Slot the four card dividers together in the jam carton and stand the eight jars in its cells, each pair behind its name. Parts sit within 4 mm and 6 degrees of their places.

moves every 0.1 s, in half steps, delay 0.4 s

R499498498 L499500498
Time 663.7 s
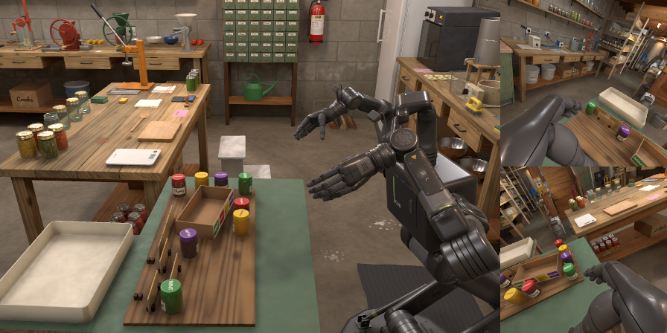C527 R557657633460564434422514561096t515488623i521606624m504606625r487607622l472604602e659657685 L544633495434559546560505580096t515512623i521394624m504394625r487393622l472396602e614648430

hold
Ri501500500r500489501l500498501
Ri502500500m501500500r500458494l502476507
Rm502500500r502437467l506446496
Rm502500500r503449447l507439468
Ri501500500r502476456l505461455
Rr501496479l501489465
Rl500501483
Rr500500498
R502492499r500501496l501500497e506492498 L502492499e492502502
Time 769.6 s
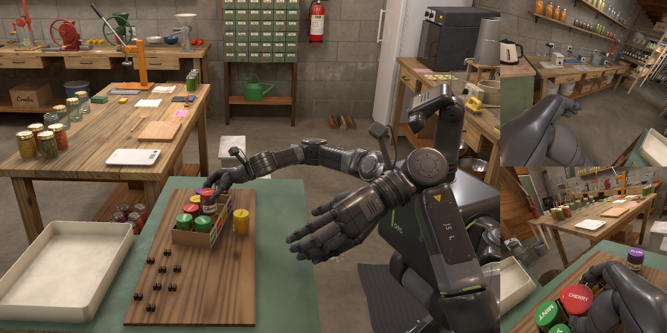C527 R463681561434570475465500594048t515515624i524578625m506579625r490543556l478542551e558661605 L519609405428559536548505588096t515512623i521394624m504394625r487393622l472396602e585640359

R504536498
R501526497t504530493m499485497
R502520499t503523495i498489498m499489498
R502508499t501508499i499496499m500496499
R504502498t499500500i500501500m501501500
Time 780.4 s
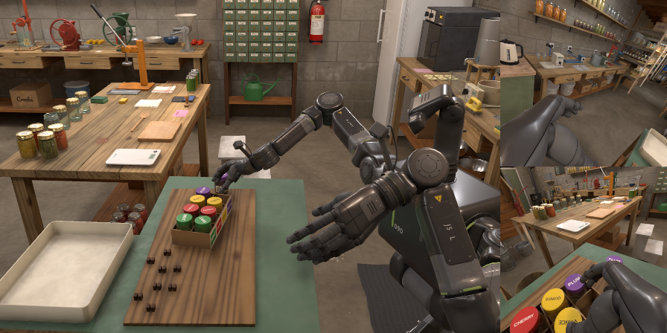C527 R471683586436575482473500596067t515505625i524588626m506588625r490540566l478539559e570621607 L519609405428559536548505588096t515512623i521394624m504394625r487393622l472396602e585640359

R533502590502524504500e533506510
R526506585502522504500e523506507
R514514577501518502500
R501522561501514502500
R487524534501508502500
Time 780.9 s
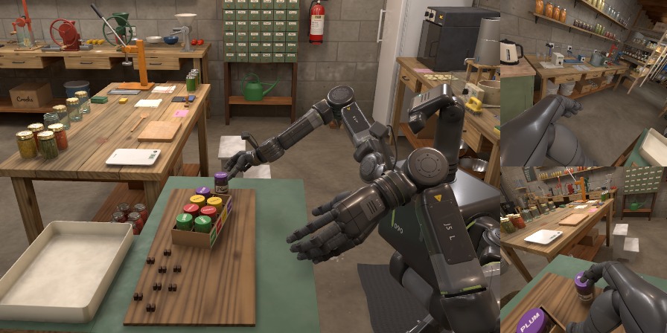C527 R480684612431572496494500600067t515505625i524588626m506588625r490540566l478539559e581617608 L519609405428559536548505588096t515512623i521394624m504394625r487393622l472396602e585640359

R484520514500504500500
hold
hold
hold
R501498497
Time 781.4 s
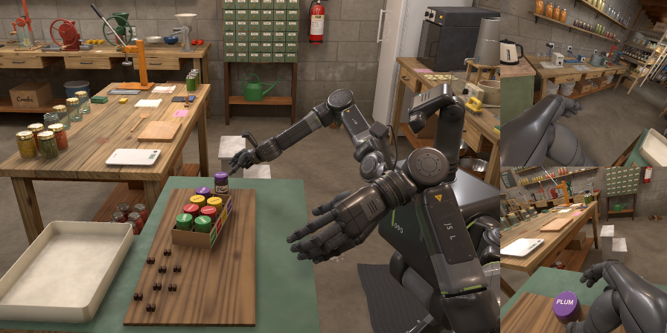C527 R481689628429571504506500600067t515505625i524588626m506588625r490540566l478539559e582620610 L519609405428559536548505588096t515512623i521394624m504394625r487393622l472396602e585640359

R493506499
R482516499500502500500
R474524501
R470528500
R472526501t500505500i500495500m500494500
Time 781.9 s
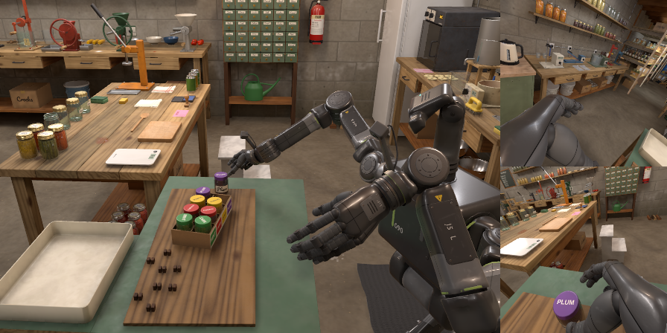C527 R480690628429571505507500600067t515505625i524588626m506588625r490540566l478539559e581622610 L519609405428559536548505588096t515512623i521394624m504394625r487393622l472396602e585640359

R476522500t500511500i500490500m500489500
R482514499t500512500i500489500m500488500
R491506500t500501500i499500500m500499500
R499502498t500507499i499498499m500497499r500500499l501500499
Rt501519497i499493499m500493498r500500497l501500498
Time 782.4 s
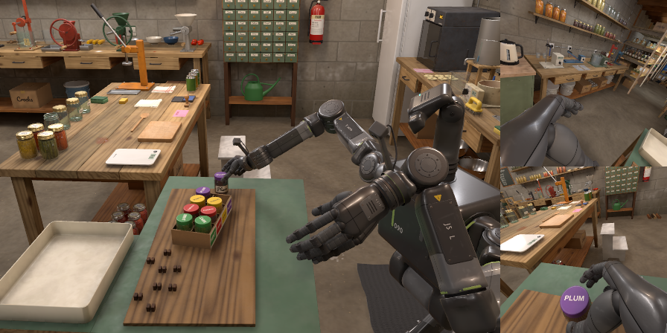C527 R473697629430571505508500600062t515508625i524585626m506585625r490540566l478539559e575630611 L519609405428559536548505588096t515512623i521394624m504394625r487393622l472396602e585640359

Rt502529494i499487498m500487496l501500497
Rr500500497
Rt501529494i499485498m499484497r500500497l501500497
R500488500m499484497r500500497
R500470500r500500497l500501498
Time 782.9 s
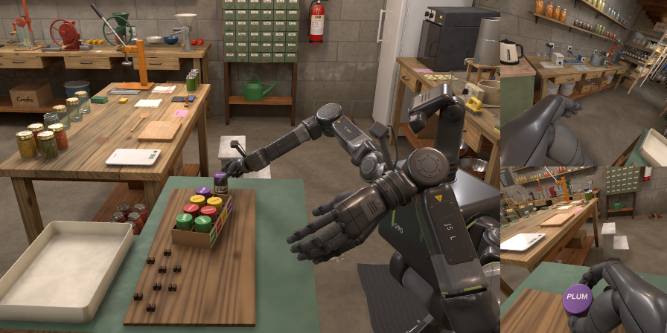C527 R471698629429571505508500600050t516515624i523579625m506579625r490540564l479539558e573634611 L519609405428559536548505588096t515512623i521394624m504394625r487393622l472396602e585640359

R500448496500496500500t502530493m500485496r500500497l500500498
R502426490501490502500
R504416479501484502500r500501498l500501498
R503416466500478500500
R502426449500476500500
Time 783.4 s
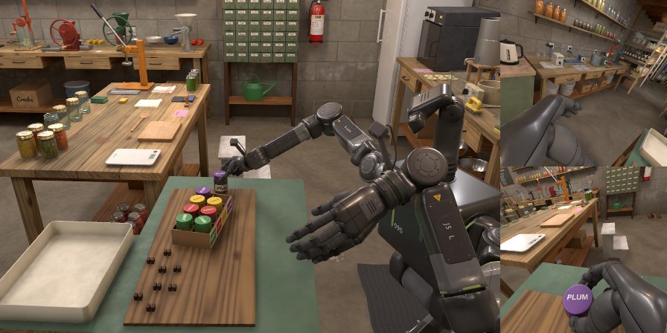C527 R471695629430571505508500600048t514515624i524578625m506578625r490540560l479539554e574633611 L519609405428559536548505588096t515512623i521394624m504394625r487393622l472396602e585640359

R501440434500474500500r499501499l500501499
R501454419500472500500
R501466412500472500500e510480493
R500476410500474500500t504530493r500501499l500501499e502486495
R502486414500478500500
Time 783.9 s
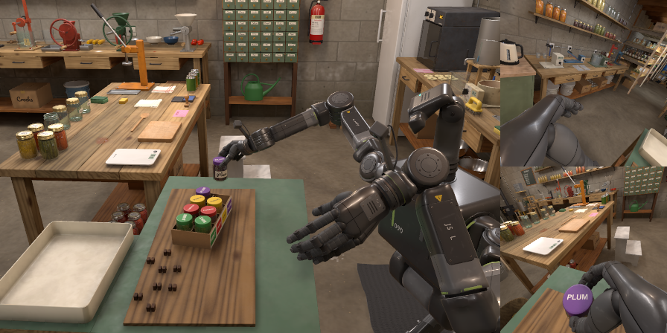C527 R471676620430571493490500600048t514515624i524578625m506578625r491541558l479540552e581622610 L519609405428559536548505588096t515512623i521394624m504394625r487393622l472396602e585640359

R501496432500484500500
R501510454500490500500
R501514473498494501500
R501508488
R501498497
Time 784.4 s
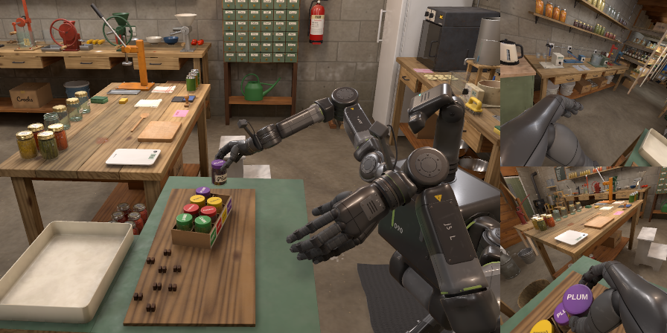C527 R471670597433571478469500595048t515515624i524578625m506578625r490542556l478542551e583618609 L519609405428559536548505588096t515512623i521394624m504394625r487393622l472396602e585640359

hold
hold
R504504498
R505516498
R505528498
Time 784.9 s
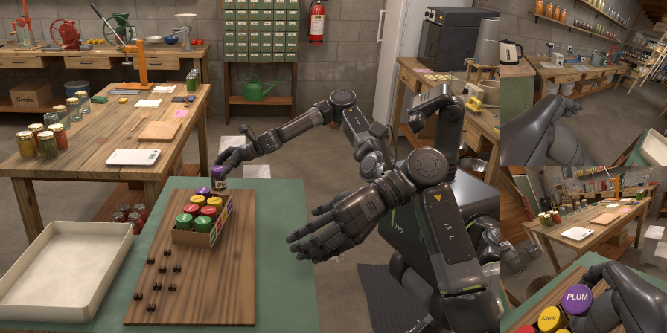C527 R471673593434571475465500594048t515515624i524578625m506578625r490542556l478542551e582620610 L519609405428559536548505588096t515512623i521394624m504394625r487393622l472396602e585640359

R503536497
R501542497t505530493r500501499
R501544497501500502500
R502544499
R503546497
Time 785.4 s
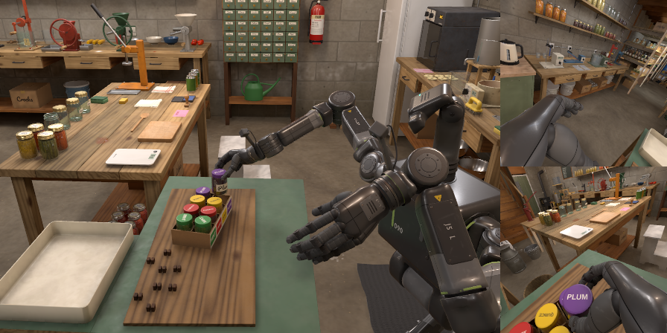C527 R472678593434571475465500594048t515515624i524578625m506578625r490542556l478542551e582621610 L519609405428559536548505588096t515512623i521394624m504394625r487393622l472396602e585640359

R502542499
R502538499
R502528499500500500500
R501520497t501523495i499489498m500489497
R501508497t500508499i500496499m500496499
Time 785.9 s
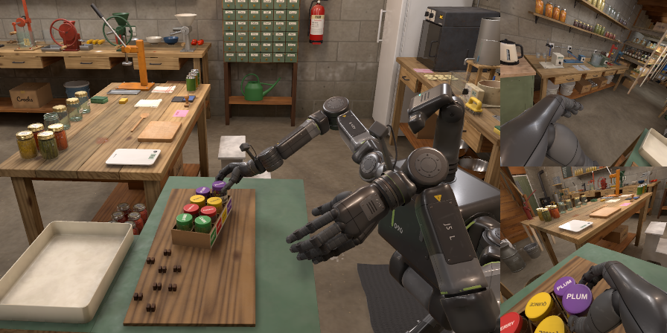C527 R472691592433570475465500594048t516515624i524578625m506578625r490543555l478542551e578627611 L519609405428559536548505588096t515512623i521394624m504394625r487393622l472396602e585640359

R504502498t500499500i500501500m500501500
R504498498t501499500m500501500
Rt501499500i500502500m500502500
Rt501498500i500502500m500502500
Rt500494500i500506500m500505500r500499501l500499501
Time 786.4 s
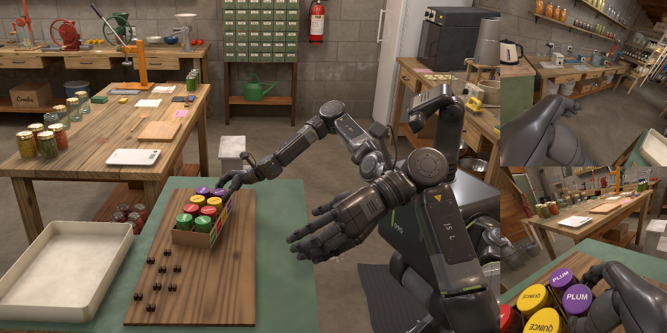C527 R472697592434570475465500594050t516514624i524579625m506579625r490543555l478542551e576631612 L519609405428559536548505588096t515512623i521394624m504394625r487393622l472396602e585640359

Rt499495500m500505500r500499502
Rt499497500i500503500r500499505l501498505
R499494498t499500500r500499504l501499504
R499480498r500499507l501499506
R502460499t499498500i500503500m500503500l500499504
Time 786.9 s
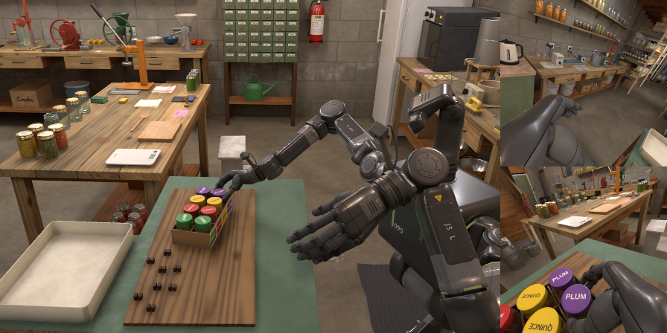C527 R472697592433570475465500594061t516508625i524585625m506584625r490542556l478541551e576631612 L519609405428559536548505588096t515512623i521394624m504394625r487393622l472396602e585640359

R504440500t499492500i500508500m500508500r500499505l500499504
R509424500t500487500i500513500m500513500r500500502
R522420506t500489500
R538424512e553430486
R552436519e564426481
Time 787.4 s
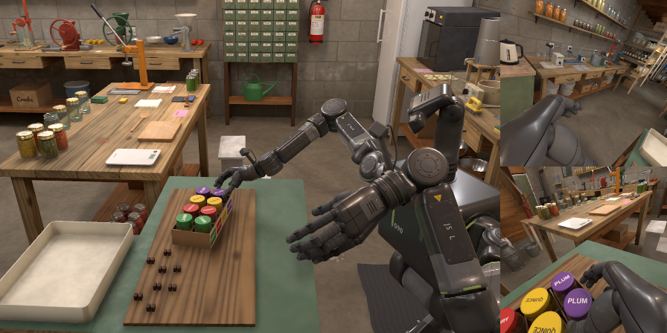C527 R472692592434570475465500594065t515507625i524587625m507587625r490541564l479539558e577629612 L519609405428559536548505588096t515512623i521394624m504394625r487393622l472396602e585640359

R559454520e567436479
R551466517
R533474511
R516484506
R504492498
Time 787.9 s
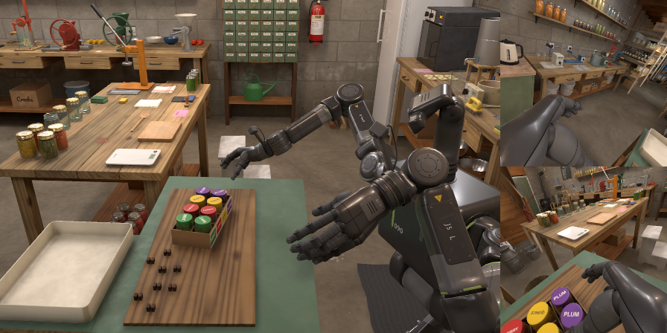C527 R481674596433570475465500594090t515494625i524599625m507599625r490540566l478539560e588614609 L519609405428559536548505588096t515512623i521394624m504394625r487393622l472396602e585640359

hold
R499498498
hold
hold
hold
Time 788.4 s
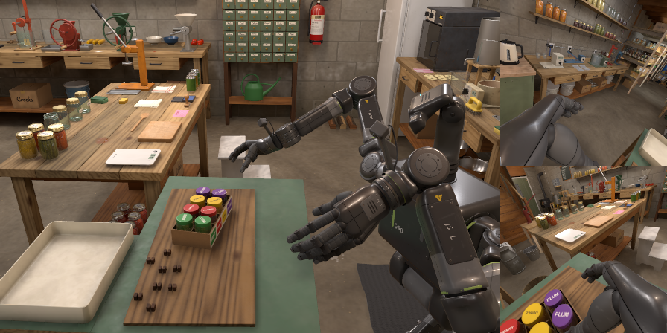C527 R487670598433570475465500594090t515494625i524599625m507599625r490540566l478539560e598607606 L519609405428559536548505588096t515512623i521394624m504394625r487393622l472396602e585640359

hold
hold
hold
hold
hold
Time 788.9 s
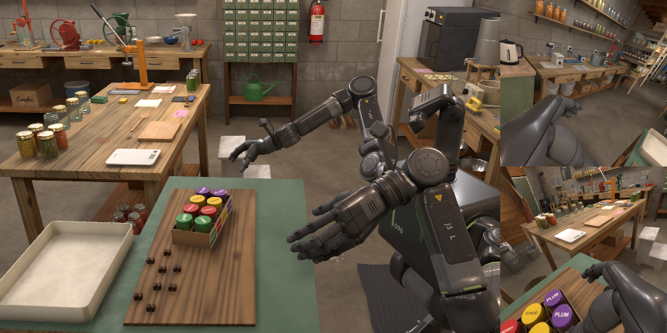C527 R487670598433570475465500594090t515494625i524599625m507599625r490540566l478539560e598607606 L519609405428559536548505588096t515512623i521394624m504394625r487393622l472396602e585640359

hold
hold
hold
hold
hold
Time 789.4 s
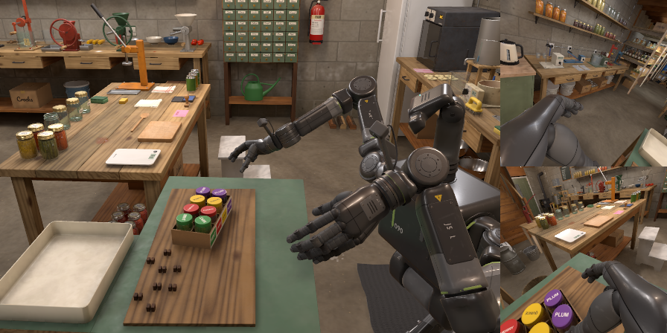C527 R487670598433570475465500594090t515494625i524599625m507599625r490540566l478539560e598607606 L519609405428559536548505588096t515512623i521394624m504394625r487393622l472396602e585640359

done
